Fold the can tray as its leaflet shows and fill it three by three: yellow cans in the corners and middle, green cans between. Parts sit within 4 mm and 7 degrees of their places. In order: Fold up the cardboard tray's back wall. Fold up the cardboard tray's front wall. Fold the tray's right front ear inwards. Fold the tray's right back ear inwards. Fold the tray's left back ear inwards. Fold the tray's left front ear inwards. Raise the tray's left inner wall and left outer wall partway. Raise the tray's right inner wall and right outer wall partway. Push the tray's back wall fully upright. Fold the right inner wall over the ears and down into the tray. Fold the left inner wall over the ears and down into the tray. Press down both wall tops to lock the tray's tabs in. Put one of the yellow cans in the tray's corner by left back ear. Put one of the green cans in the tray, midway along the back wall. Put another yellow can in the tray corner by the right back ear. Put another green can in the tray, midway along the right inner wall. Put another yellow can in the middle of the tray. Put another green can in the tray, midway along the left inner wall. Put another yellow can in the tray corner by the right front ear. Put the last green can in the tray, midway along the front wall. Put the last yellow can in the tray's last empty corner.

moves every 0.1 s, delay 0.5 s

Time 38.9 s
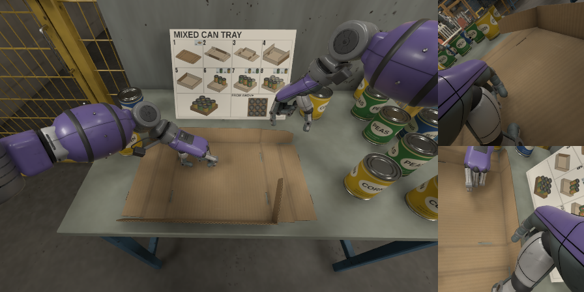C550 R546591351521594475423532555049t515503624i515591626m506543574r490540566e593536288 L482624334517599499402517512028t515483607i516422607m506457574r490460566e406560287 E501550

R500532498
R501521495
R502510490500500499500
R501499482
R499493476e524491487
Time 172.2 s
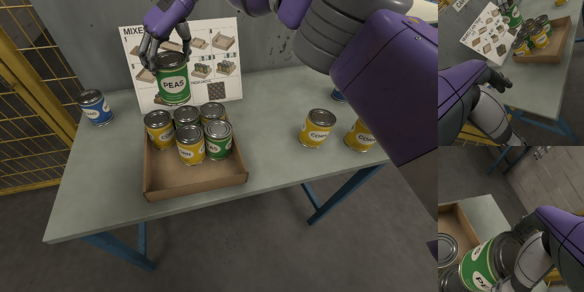C550 R463555358486598515426500432075t516503625i524592626m506593625r490543556e532521316 L373549269500600500449500414096t515510624i524396625m506395626r490460566e378535188 E486550

R499546496e503525500
R501539500e503522499
R501527500e501515499
R501514500e501508500
R500503500e501501500
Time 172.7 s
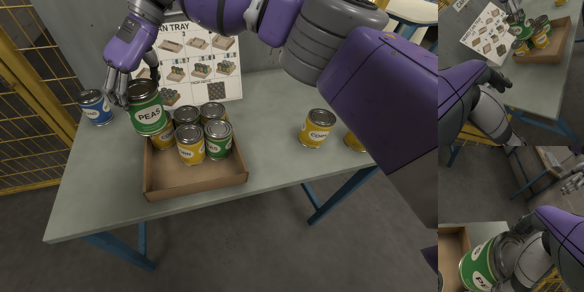C550 R452566338483598511446500416075t516503625i524592626m506593625r490543556e531530317 L373549269500600500449500414096t515510624i524396625m506395626r490460566e378535188 E486550

Re500499500
hold
R501499500
R504503502
R507508504
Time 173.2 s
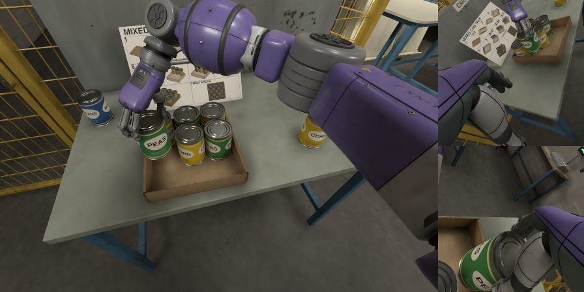C550 R452582338483598511447500415075t516503624i524592626m506593625r490543556e532537316 L373549269500600500449500414096t515510624i524396625m506395626r490460566e378535188 E486550

R506515503
R503520502
R501523502
R499522502
R499520501e496507498
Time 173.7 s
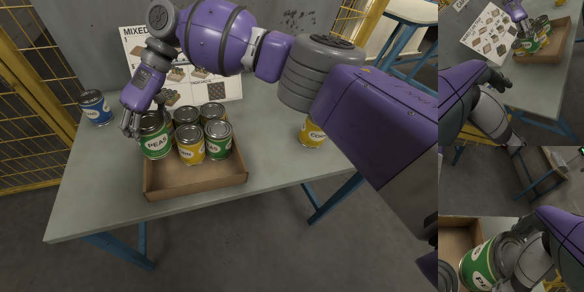C550 R453584338483598511447500415075t516503624i524592626m506593625r490543556e533538316 L373549269500600500449500414096t515510624i524396625m506395626r490460566e378535188 E486550

R500515501e498505499
R501510500t501541494i497477499e499504499
R500506499e499503499
R500501500e500501500
R500500500
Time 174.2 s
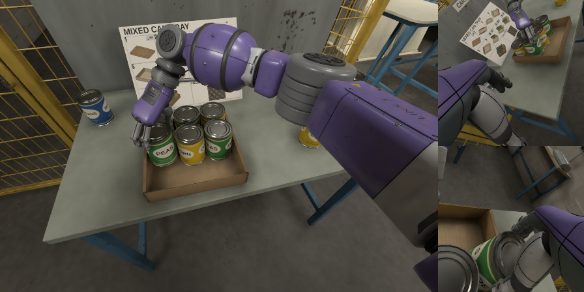C550 R454596340483598511447500415075t516503624i524592626m506593625r490543556e531544315 L373549269500600500449500414096t515510624i524396625m506395626r490460566e378535188 E486550

hold
hold
R500500500t500531497i498483500m501485498
Rt500511501i499494501m500495500
R500498500t500499500i500501500m500501500
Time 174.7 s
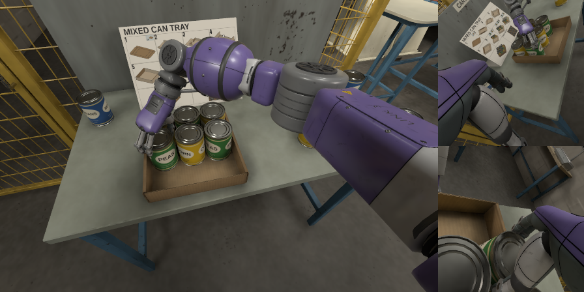C550 R454600340483598511447500415075t515503625i523592625m506593625r490543556e531546315 L373549269500600500449500414096t515510624i524396625m506395626r490460566e378535188 E486550

R501495500t500499500i500501500m500501500
R505486501500501500500t500499500i500502500m500502500
R512477502499504500500t500499500i500502500m500502500
R529477504499509500500t500494500i500505500m500505500r500499502e539489505
R544483505498514500500t500490499i500506500m500510500r500499505e556492503
R551488506497516500500t500491499m500508500r500499505e560496498
R553492506497517500500i500503499m500503499r500499506e559497493
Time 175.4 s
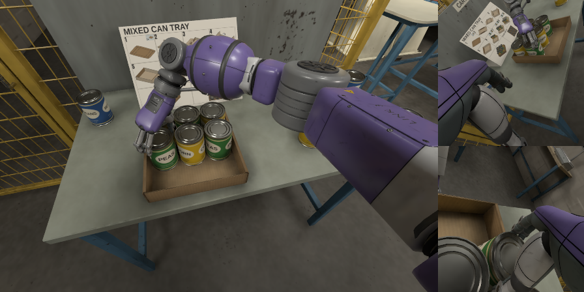C550 R455598340483598511446500416080t515500624i524595625m506596625r490543556e532545315 L373549269500600500449500414096t515510624i524396625m506395626r490460566e378535188 E486550

R553493506497517500500t500499500m500499500r500499505e556496488
R554493506497518500500m500499500r500499504e553496484
R554495506497518500500i500501500e549496481
R555496507497518500500e546495479
R553496507497517500500
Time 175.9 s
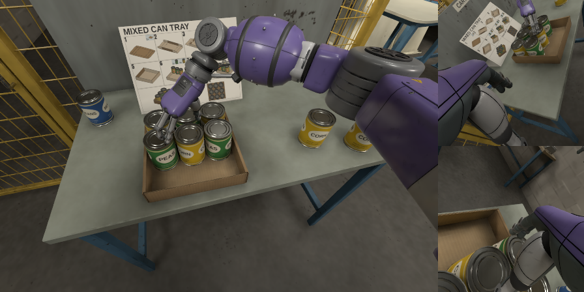C550 R477589343486598513427498432096t515489623i524602625m506605625r490541562e559541315 L373549269500600500449500414096t515510624i524396625m506395626r490460566e377535188 E486550

R553497507497517499500
R553498506497517499500
R554499506497517499500
R553499507498517500500
R555500507498518500500e527492472
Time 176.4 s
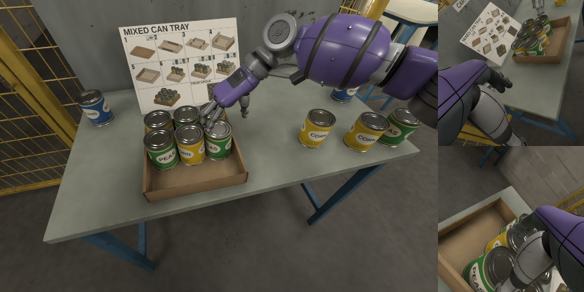C550 R507586347490599512408495461096t515489624i524604625m506604625r490540566e587539304 L373549269500600500449500414096t515510624i524396625m506395626r490460566e378535188 E486550

R554500507498518500500e523491474
R553500507497518499500e519494475
R554501507497518499500e516495477
R553501507498517499500e513494480
R554501507498517499500
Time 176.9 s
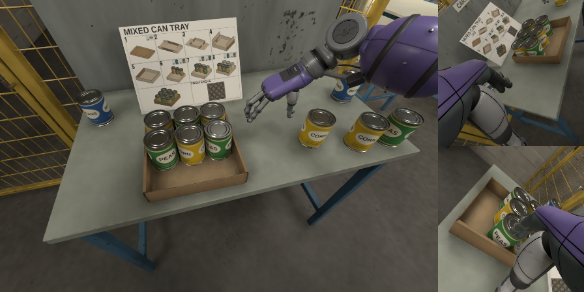C550 R537585350494599510400494493096t515489624i524604625m506604625r490540566e604536290 L373549269500600500449500414096t515510624i524396625m506395626r490460566e378535188 E486550

R554501507498518500500
R554503507498518500500
R553503507497517499500
R553504507497517499500
R553505506498517499500
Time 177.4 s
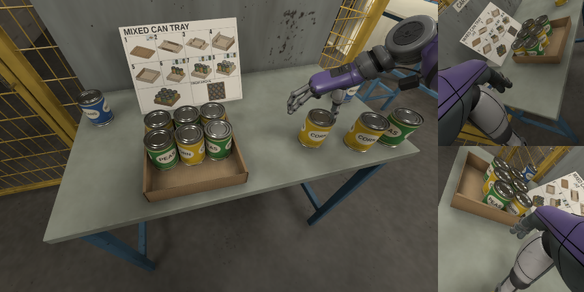C550 R566586354497600507404496526096t515489624i524604625m506604625r490540566e612533278 L373549269500600500449500414096t515510624i524396625m506395626r490460566e378536188 E486550

R552505506498517499500
R549505506498516499500
R539504505499513499500
R530503504499510499500
R515501503
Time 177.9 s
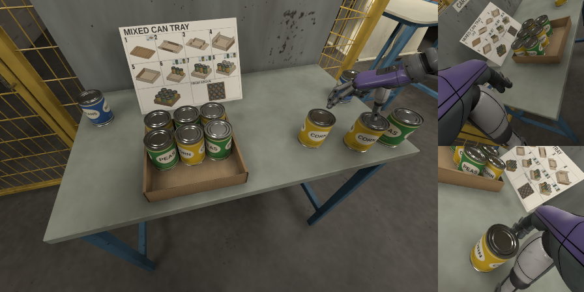C550 R596588358499600502418498557096t515489624i524604625m506604625r490540566e615533273 L373549269500600500449500414096t515510624i524396625m506395626r490460566e378536188 E486550

R504500501500501500500
R500500500
hold
R500502500
R500513501
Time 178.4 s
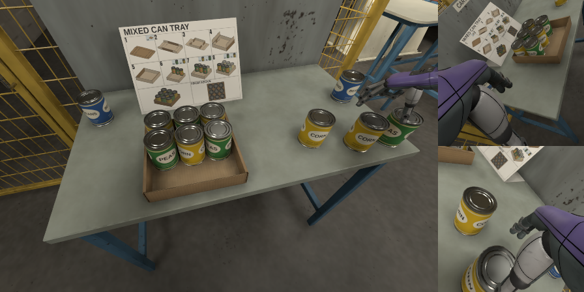C550 R615590360500600500432500573096t515489624i524604625m506604625r490540566e614534275 L373549269500600500449500414096t515510624i524396625m506395626r490460566e377536188 E486550

R500525501
R500526500
R500521500
R500511500
R500504500
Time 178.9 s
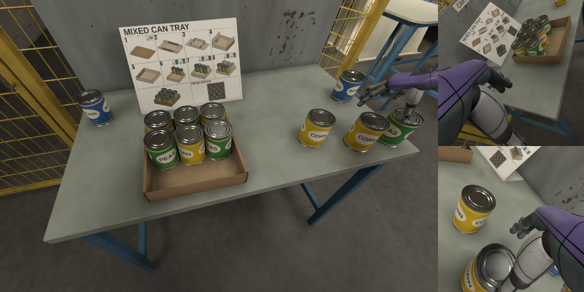C550 R615592360500600500432500573096t515489624i524604625m506604625r490540566e613534275 L373549269500600500449500414096t515510624i524396625m506395626r490460566e378536188 E486550

hold
R500500500
Rt500502501i500495501m500497500
Rt500508501i500490501m500492500
Rt500512501i500487500m500488500
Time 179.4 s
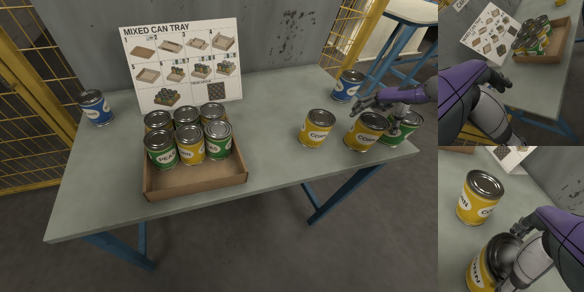C550 R615601360500600500432500573096t515489624i524604625m506604625r490540566e612537277 L373549269500600500449500414096t515510624i524396625m506395626r490460566e378536188 E486550

Rt500512500i500490499m500488500
Rt500498501i500499500m500488500
Rt500503501i500496501m500497500
Rt500518502i499488501m500492499r500500498
Rt501538501i499482500m500486498r500500497
Rt501541499i499480499m500482497r500500497
R500498500t501538498i498478499m500480497r500500497
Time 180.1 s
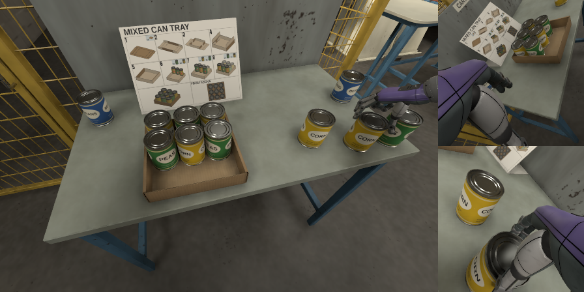C550 R615601360500600500432500573080t515497626i524593625m506593625r490540566e612537277 L373549269500600500449500414096t515510624i524396625m506395626r490460566e377536188 E486550

R499495499i498477499m500479497r500500497
R496485496i498476499r500500497
R492476490500499500500r500501497
R482474478500497500500
R472478467500496500500
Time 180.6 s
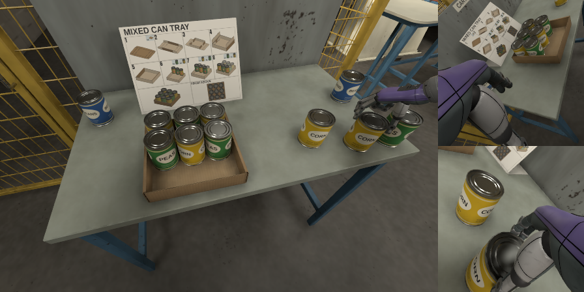C550 R615601360499600500432499573075t515502626i524592626m506591625r490540563e612537277 L373549269500600500449500414096t515510624i524396625m506395626r490460566e377536188 E486550

R467480461500495500500i498478499r500501498
R466482459500494500500
R464484461500494501500
R463485464499494501500t503537498r500501499
R460487467499494501500
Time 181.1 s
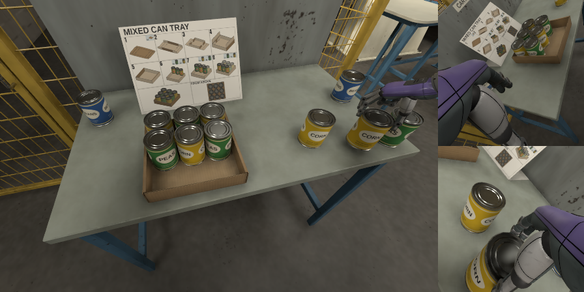C550 R609593353500600500430500571075t514501626i524591626m506591625r490541558e618530265 L373549269500600500449500414096t515510624i524396625m506395626r490460566e377535188 E486550

R456489470499494501500e501493482
R455492474500494501500
R452494477500493501500
R450495481500493501500
R449497484499493500500
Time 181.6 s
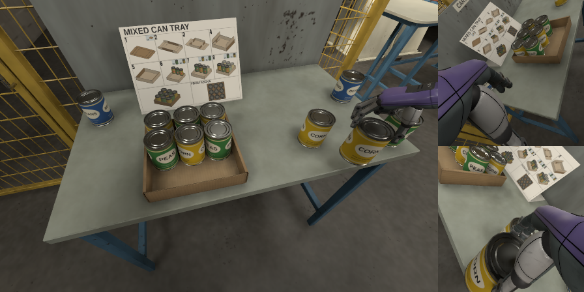C550 R590584332501600500423501563075t515501626i524591626m506591625r490543556e621520247 L373549269500600500449500414096t515510624i524396625m506395626r490460566e377535188 E486550

R448498486499493500500
R449498488500493501500
R448498492500493501500t501536498
R448498496500494500500
R447498502500494501500
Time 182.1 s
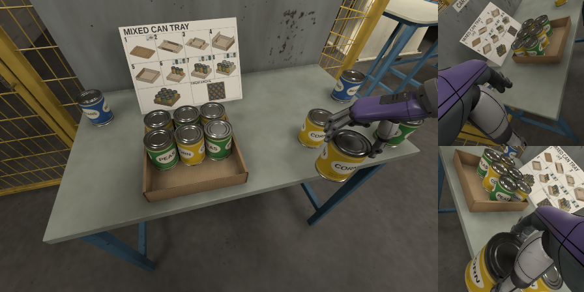C550 R564581320500600500416500554075t515500626i524591626m506591625r490543556e621519247 L373549269500600500449500414096t515510624i524396625m506395626r490460566e377535188 E486550

R447498506500494501500
R448498512500494501500e472528554
R450498516501494501500e467522551
R451497519501495500500e462520549
R456498518500496500500e462516541
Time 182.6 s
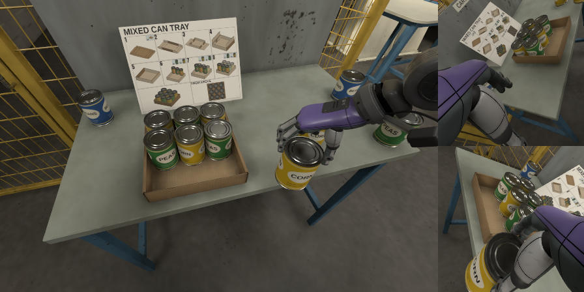C550 R536582315501600500410501543075t515500626i524591626m506590625r490543556e617530267 L373549269500600500449500414096t515510624i524396625m506395626r490460566e377535188 E486550

R463498515500496501500
R474498511501497500500
R487498505
hold
R500498500500500501500
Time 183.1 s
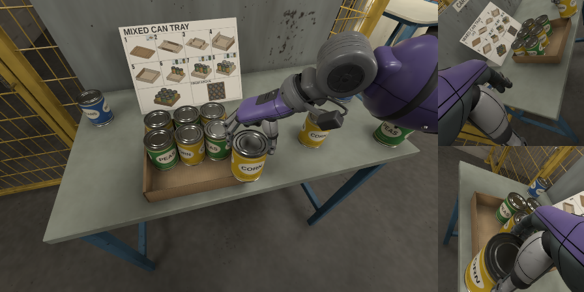C550 R508581323500600500406500533075t515500626i524590626m506590625r490543556e599543293 L373549269500600500449500414096t515510624i524396625m506395626r490460566e378535188 E486550

hold
Rt500536498m500481497
R500499500
R500504503
R500510506
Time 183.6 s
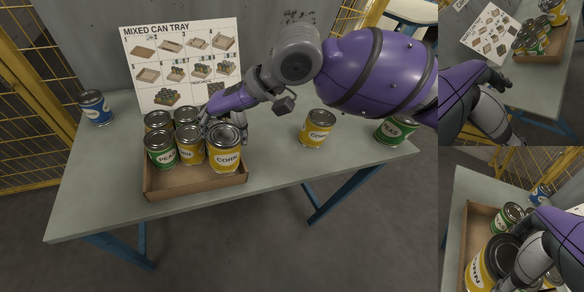C550 R499581327500600500404500530075t515500626i524590626m506590625r490543556e592545299 L373549269500600500449500414096t515510624i524396625m506395626r490460566e378535188 E486550

R500517505
R501521502
R503523500
R504522500
R502519501
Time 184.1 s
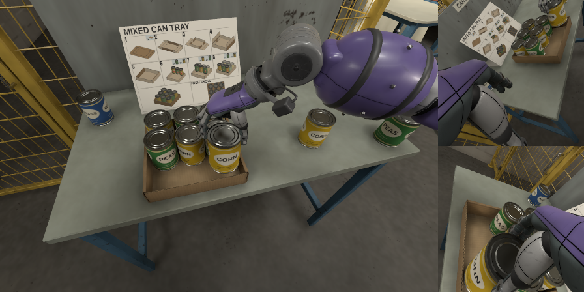C550 R499583328500600500404500530075t514500626i524590626m506590625r490543556e592546299 L373549269500600500449500414096t515510624i524396625m506395626r490460566e378535188 E486550

R501515500
R500510500t502536499i498478499
R500506499
R500502500
hold
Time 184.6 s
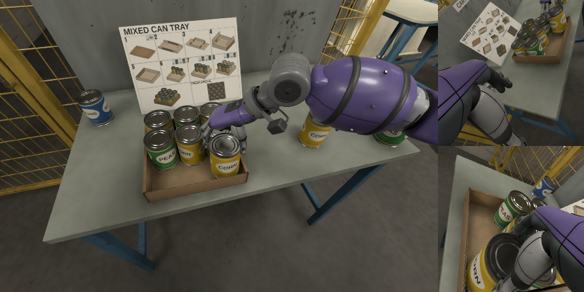C550 R500596329500600500404500530075t514500625i524590626m506590625r490543556e593551297 L373549269500600500449500414096t515510624i524396625m506395626r490460566e377535188 E486550

R500500500500500499500
Rt503536499m500481498
hold
R500502499t502527501i498483500m500486499
R500501499t500509501i499494500m500495500
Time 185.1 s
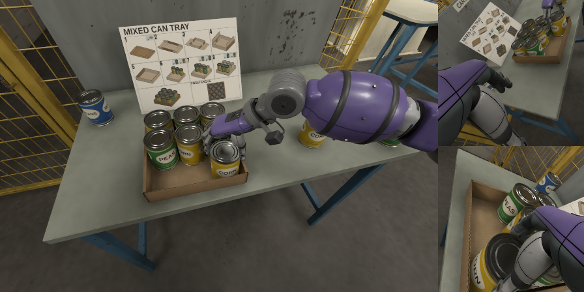C550 R500600329499600500404499530075t514500625i524590626m506590625r490543556e593553296 L373549269500600500449500414096t515510624i524396625m506395626r490460566e377535188 E486550

R500500500t499500500i500501500m500501500
R500499500t499500500i500502500m500502500
R501496500t500499500i500502500
R504485501500501500500t500499500i500502500m500502500
R510475503500503500500t500495499i500507500m500507499r500499502
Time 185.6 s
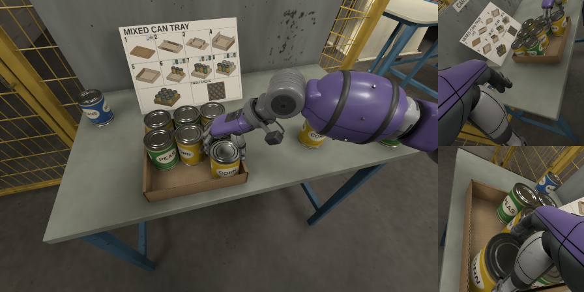C550 R500600329499600501404499530076t514499625i523590626m506590626r490543556e593553296 L373549269500600500449500414096t515510624i524396625m506395626r490460566e377535188 E486550

R526473506500506500500t501494498i500509499m501514499r500499505e519480489
R541475510501510500500t501494499m501511500r500499505e529477478
R549479512501513501500t501497499i500504499m501504500r500499506e532477471
R551483512501513501500r500499505
R551485512501513501500m500499500r500499504
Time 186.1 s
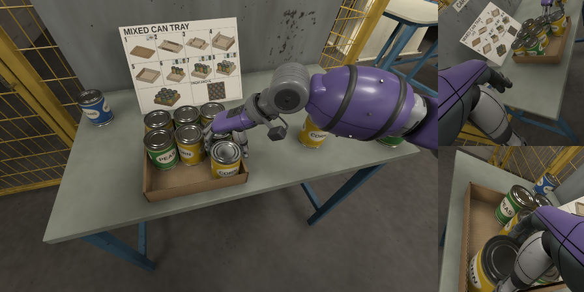C550 R502594330500600500405500532085t514495625i524596626m505595626r490543556e594550296 L373549269500600500449500414096t515510624i524396625m506395626r490460566e378535188 E486550

R552486513501514501500
R553488513501514501500
R552491513501513500500
R552493513501513500500
R553495514501514501500
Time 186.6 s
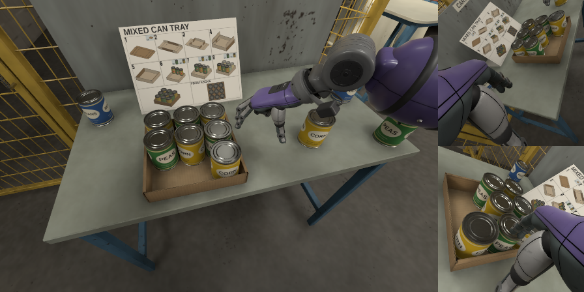C550 R527583336498600503414497552096t515489623i524604625m507605625r490541565e610538281 L373549269500600500449500414096t515510624i524396625m506395626r490460566e378536188 E486550

R552497513501514501500
R554499513502514500500
R553500513502514500500
R553500513501514501500
R553501513501514501500
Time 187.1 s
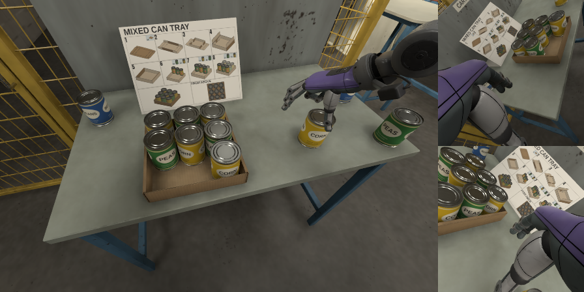C550 R556578343497600505431494572096t515490623i524604625m506605625r490540566e618529264 L373549269500600500449500414096t515510624i524396625m506395626r490460566e378536188 E486550

R553502513501514500500
R554503513502514500500e501502497
R554505513502515500500
R553507513501514501500
R552510513501513501500
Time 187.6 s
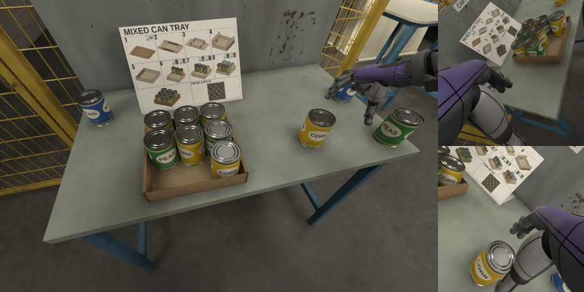C550 R585578351497600508452491588096t515490623i524604625m506605625r490540566e620523256 L373549269500600500449500414096t515510624i524396625m506395626r490460566e378536188 E486550

R551513513502514500500
R550516513502514500500
R549517512501513500500
R547517512501512500500
R538514510501510500500
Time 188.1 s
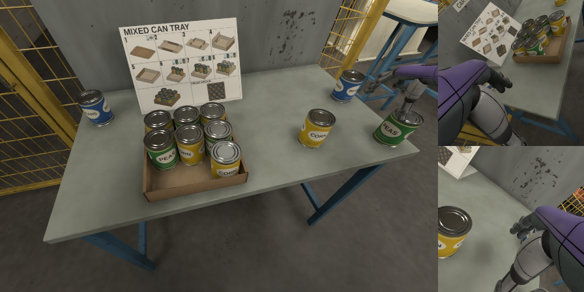C550 R615581358498599511477489597096t515490623i524604625m506605625r490540566e620525257 L373549269500600500449500414096t515510624i524396625m506395626r490460566e378536188 E486550

R527511507501508499500
R513505504
R503501501
R500500500
hold
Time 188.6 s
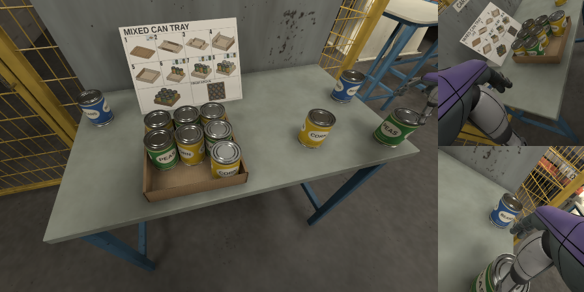C550 R640590364499599513500487599096t515490623i524604625m506605625r490540566e618531266 L373549269500600500449500414096t515510624i524396625m506395626r490460566e377536188 E486550

R500503500
R500513500
R500524500
R500526500
R500522500
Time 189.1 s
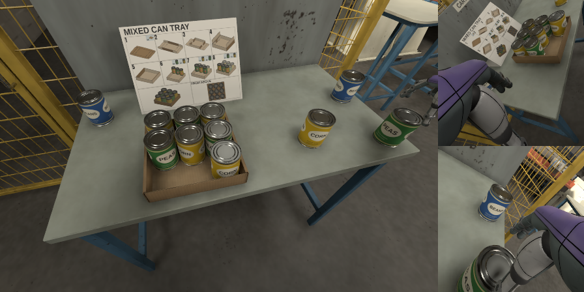C550 R644591365501599514504486599096t515490623i524604625m506605625r490540566e617533268 L373549269500600500449500414096t515510624i524396625m506395626r490460566e378536188 E486550

R501512500
hold
hold
Rt500502501i500495501m500497500
Ri500489501m500492500
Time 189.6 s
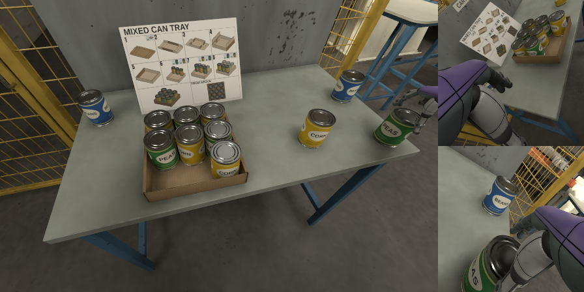C550 R644601365501599514503486599096t515490623i524604625m506605625r490540566e616536270 L373549269500600500449500414096t515510624i524396625m506395626r490460566e377535188 E486550

Ri500486501m500488500
Ri500489500m500488500
Ri500502500m500488500
Rt500508502i500499500m500499500
Rt501525503i499490500m500493499r500500498
Rt501540502i499481500m500485498r500500497
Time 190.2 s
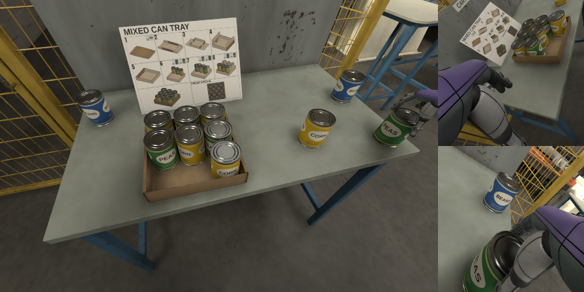C550 R644602365501599514503486599088t515492624i524593626m506596625r490540566e615537271 L373549269500600500449500414096t515510624i524396625m506395626r490460566e378535188 E486550

Rt501541500i499480500m499480497r500500497
R500498501t501538498i498477499m499478496r500500497
R499494500r500500497
R496484497500498500500r500500497
R490474491500495500500r500501497
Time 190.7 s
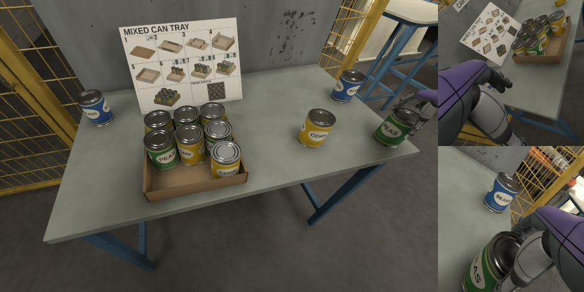C550 R644602365501599514503486599077t516499626i524591625m506591625r490540564e615537271 L373549269500600500449500414096t515510624i524396625m506395626r490460566e378536188 E486550

R479468481500490500500
R468468472500484501500
R464471468500481501500t500538498r500501498
R462473468500480501500e506482467
R461473467500479501500e504486468
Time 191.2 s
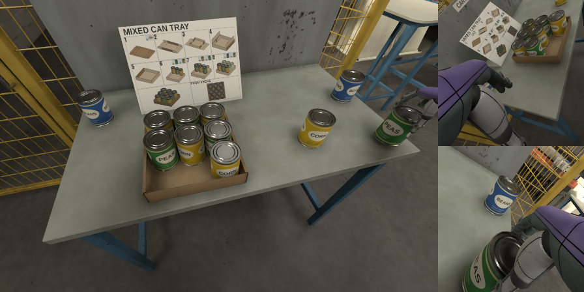C550 R642597364500599514500486599076t515499626i523590626m506590625r490541559e617533267 L373549269500600500449500414096t515510624i524396625m506395626r490460566e377535188 E486550

R461473468500479501500
R461474468499480501500
R460474470500479501500
R458478471500478501500
R454480473499478501500
